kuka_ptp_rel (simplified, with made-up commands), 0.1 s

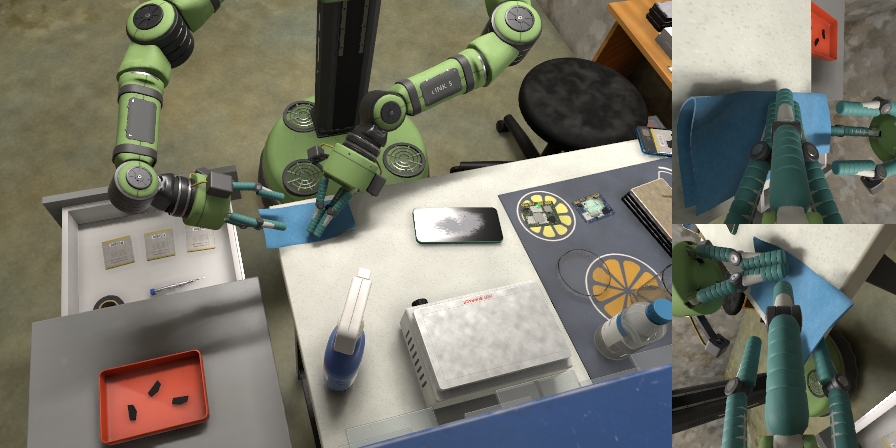R joints 62 55 -65 48 139 -87 -68, 542 -317 291, 12 88 -47, 82 -35 -44, 54. L joints 74 -6 -93 69 35 -37 140, 575 -250 277, 56 -62 -56, 37 -41 83, 2. Torso joints 561. Camera 1010 -369 1051, -48 17 -86, 25 97 5

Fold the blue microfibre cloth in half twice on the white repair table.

R: PTP_REL {A1 -0.10, A2 0.27, A3 0.02, A4 0.51, A5 -0.05, A6 0.27, A7 0.19}
L: GRIP(0.0)
